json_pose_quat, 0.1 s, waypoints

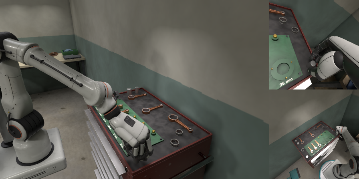R 442 -363 49, 0 1 -100, 64 -77 -1, 29, tips 21 41 177, 33 91 178, 9 91 178, -14 57 94, -30 56 85. Base. Camera 197 -810 562, 44 80 -41, 87 -48 -1
{"arm": {"position": [0.442, -0.363, 0.049], "rotation": [0.006, -0.939, -0.343, -0.005], "gripper": 0.029, "thumb": [0.021, 0.041, 0.177], "index": [0.033, 0.091, 0.178], "middle": [0.009, 0.091, 0.178], "ring": [-0.014, 0.057, 0.094], "little": [-0.030, 0.056, 0.085]}, "base": [0.000, 0.000, 0.000]}

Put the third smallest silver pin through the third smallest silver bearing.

{"arm": {"position": [0.442, -0.363, 0.048], "rotation": [0.005, -0.939, -0.344, 0.003], "gripper": 0.027, "thumb": [0.021, 0.043, 0.177], "index": [0.033, 0.089, 0.178], "middle": [0.009, 0.090, 0.178]}, "base": [0.000, 0.000, -0.001]}
